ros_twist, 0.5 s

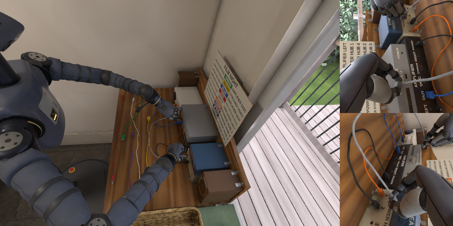R 627 -256 96, 64 -10 -76, 23 97 7, 2, tips 15 35 124, 16 57 126, 6 45 63, -10 43 56, -22 42 51. L 663 -42 159, 63 15 -76, -24 97 -1, 0, tips 8 -38 123, 19 -57 126, 7 -45 63, -10 -43 56, -22 -42 51. Base. Camera 362 -593 870, 30 60 -74, 93 -36 9

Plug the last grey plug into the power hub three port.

right_twist: {linear: {x: -0.013, y: -0.067, z: -0.058}, angular: {x: 0.01, y: 0.00, z: 0.00}}
right_gripper: {position: 0.000}
right_thumb: {thumb_x: 0.000, thumb_y: 0.000, thumb_z: 0.000}
right_index: {index_x: 0.000, index_y: 0.000, index_z: 0.000}
right_middle: {middle_x: 0.000, middle_y: 0.000, middle_z: 0.000}
right_ring: {ring_x: 0.000, ring_y: 0.000, ring_z: 0.000}
right_little: {little_x: 0.000, little_y: 0.000, little_z: 0.000}
left_twist: {linear: {x: -0.004, y: -0.143, z: -0.052}, angular: {x: 0.02, y: 0.00, z: -0.71}}
left_gripper: {position: 0.000}
left_thumb: {thumb_x: 0.007, thumb_y: -0.003, thumb_z: -0.003}
left_index: {index_x: 0.000, index_y: 0.001, index_z: 0.001}
left_middle: {middle_x: 0.000, middle_y: 0.000, middle_z: 0.000}
left_ring: {ring_x: 0.000, ring_y: 0.000, ring_z: 0.000}
left_little: {little_x: 0.000, little_y: 0.000, little_z: 0.000}
cmd_vel: {linear: {x: 0.000, y: 0.000}, angular: {z: 0.000}}
